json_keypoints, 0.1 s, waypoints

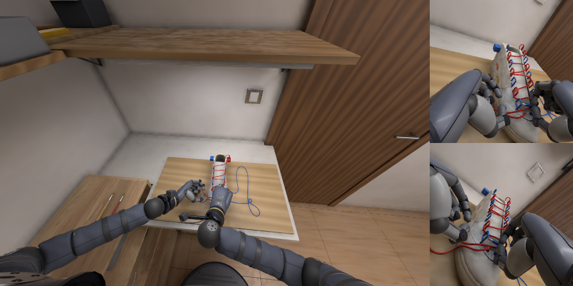R 424 4 945, 44 -15 -89, 88 -14 46, 0, tips 18 37 106, 19 53 108, 7 45 63, -10 43 55, -22 42 50. L 433 76 940, 5 -86 -50, -100 -7 2, 5, tips 17 -33 106, 18 -61 107, 6 -44 74, -10 -40 66, -21 -39 60. Base. Camera 132 7 1560, 71 6 -70, 8 -100 0
{"right": {"points": [371.7, 21.8, 1051.2, 415.5, 5.5, 940.3, 433.1, 2.7, 949.4], "thumb": [18.3, 37.5, 106.4], "index": [19.4, 52.7, 107.9], "middle": [6.7, 45.4, 62.9], "ring": [-10.3, 42.8, 55.4], "little": [-22.2, 41.9, 50.5]}, "left": {"points": [426.9, 179.5, 999.8, 420.8, 74.8, 940.0, 445.7, 76.7, 939.5], "thumb": [17.2, -32.6, 106.3], "index": [18.4, -61.4, 107.4], "middle": [5.8, -43.8, 73.7], "ring": [-9.6, -40.5, 65.9], "little": [-21.4, -38.8, 59.9]}, "base": [0.0, 0.0, 0.000]}

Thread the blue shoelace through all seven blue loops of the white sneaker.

{"right": {"points": [372.0, 23.5, 1051.7, 415.9, 7.4, 940.8, 433.5, 4.6, 949.9], "thumb": [18.4, 40.9, 104.1], "index": [20.3, 47.5, 104.5], "middle": [6.7, 45.0, 62.9], "ring": [-10.7, 42.3, 56.1], "little": [-21.2, 40.9, 51.2]}, "left": {"points": [426.8, 178.9, 1000.6, 420.5, 74.6, 940.2, 445.3, 76.4, 939.7], "thumb": [16.5, -32.0, 105.6], "index": [18.4, -60.7, 107.3], "middle": [5.8, -43.9, 73.6], "ring": [-9.7, -41.4, 65.3], "little": [-21.1, -38.9, 60.0]}, "base": [0.0, 0.0, -0.001]}
